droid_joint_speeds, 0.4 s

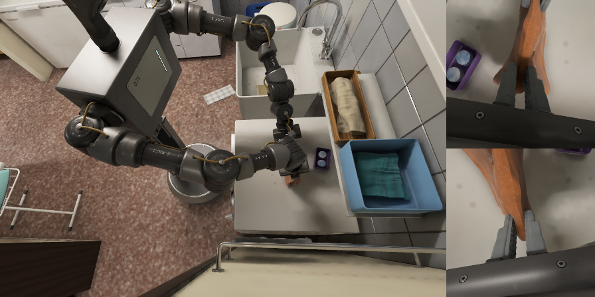R joints 80 4 -103 46 -59 -4 24, 693 -95 144, 25 9 -96, 91 32 26, 12. L joints 78 13 -110 73 -27 -10 -110, 659 3 148, 39 -47 -79, -91 -32 -26, 12. Torso joints 925. Base. Camera 564 -398 1042, -22 35 -91, 95 27 -12

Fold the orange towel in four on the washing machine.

[-0.07, 0.15, 0.02, 0.29, 0.15, -0.22, 0.08, 0.91, -0.07, 0.00, -0.05, 0.07, 0.13, -0.21, -0.08, 0.92, 0.000, 0.000, 0.000, 0.000]
